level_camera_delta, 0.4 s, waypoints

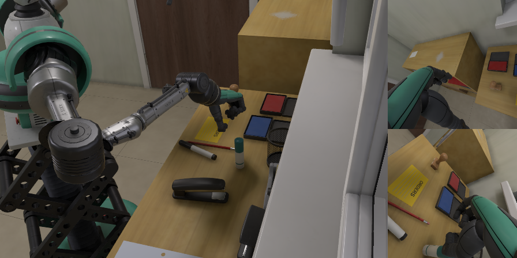R 41 663 904, 26 96 -11, 49 -3 87, 17, tips 17 25 107, 17 70 108, 7 43 74, -10 40 66, -22 39 60. L -58 401 1218, 0 100 0, -91 0 -42, 96, tips 15 12 123, 21 -106 124, 4 -106 125, -13 -107 122, -28 -104 102. Camera 775, -6 59 80, 100 9 0

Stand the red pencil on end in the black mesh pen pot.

R489592533510483530501t500500500i500500500m500500500r500500500l500500500 L500500500500500500500
